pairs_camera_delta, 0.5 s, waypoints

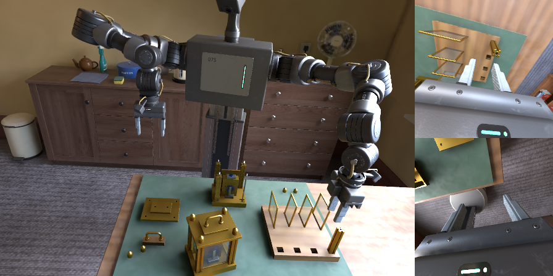R -219 -23 1065, -7 86 50, -100 -6 -4, 80. L 386 227 833, -8 86 51, 1 51 -86, 36. Base. Camera 765, 7 -86 -50

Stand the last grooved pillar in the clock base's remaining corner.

R: position x=+0 y=+0 z=+0 rotation rx=+0.1 ry=-0.3 rz=-0.4 | L: position x=+19 y=+30 z=-12 rotation rx=-0.5 ry=+0.4 rz=-0.7 | base forward=+0 left=+0 turn_left=+0.1
